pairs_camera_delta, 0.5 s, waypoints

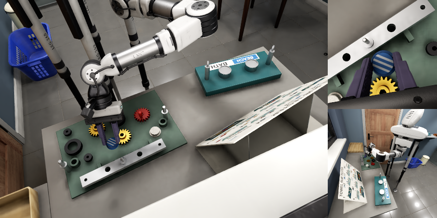R -170 99 773, 14 92 38, -99 14 4, 32. Camera 1580, -10 -59 -80

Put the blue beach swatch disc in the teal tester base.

position x=+159 y=-104 z=+20 rotation rx=-1.4 ry=-8.5 rz=-10.7 grip=-8
